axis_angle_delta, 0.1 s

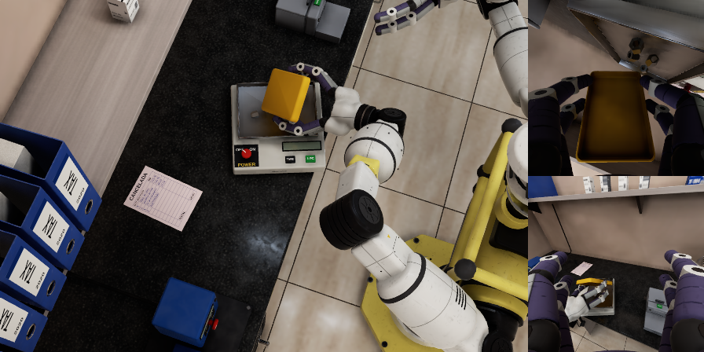R 628 -406 514, 88 42 -22, 42 -91 -4, 202, tips 29 -117 235, 29 116 235, -29 116 235, -29 -116 235. L 777 -177 162, 96 -5 -27, -8 89 -46, 98, tips 29 62 234, 29 -62 234, -29 -79 234, -29 79 235. Camera 480 778 2077, 13 -33 -93, -92 -40 1

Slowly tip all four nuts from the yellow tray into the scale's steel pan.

right position: 0.0 0.0 0.0; rotation: 0.62 -0.57 0.54 0.1
left position: -0.4 -0.1 -0.3; rotation: 0.53 -0.84 -0.15 3.4; gripper: 9.8; thumb: 0.0 0.0 0.0; index: 0.0 0.0 0.0; middle: 0.0 6.7 -1.2; ring: 0.0 -6.6 -1.2
